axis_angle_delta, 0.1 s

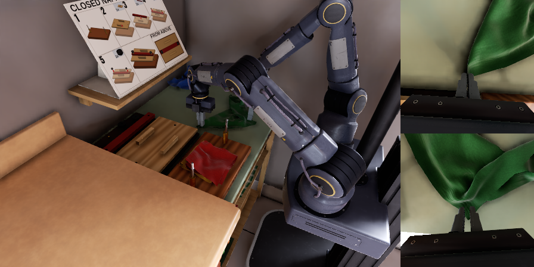R 391 -164 36, 3 1 -100, 16 -99 0, 10. L 564 -33 26, -5 0 -100, -100 0 5, 2. Base. Camera 161 797 680, 35 -71 -61, -89 -45 1

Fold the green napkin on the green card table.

right position: 0.2 0.0 0.8; rotation: 0.35 0.94 0.00 0.1; gripper: 4.2
left position: 0.0 0.0 0.0; rotation: 0.45 -0.54 0.71 0.1; gripper: 0.0
base: 0.0 0.0 0.0
